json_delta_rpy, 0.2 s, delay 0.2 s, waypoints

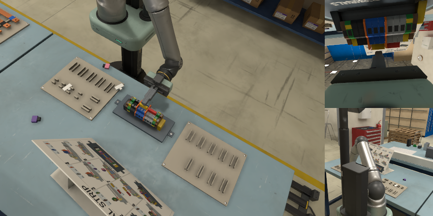R 419 457 112, 99 1 -10, -1 100 0, 0. Base. Camera 811 676 840, -48 -18 -86, -52 85 12

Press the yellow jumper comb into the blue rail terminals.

{"arm": {"position": {"x": 0.0, "y": 0.0, "z": -10.0}, "rotation": {"roll": 0.5, "pitch": -0.2, "yaw": 0.0}, "grip": 0.01}, "base": {"forward": 0.0, "left": 0.3, "turn_left": 0.0}}
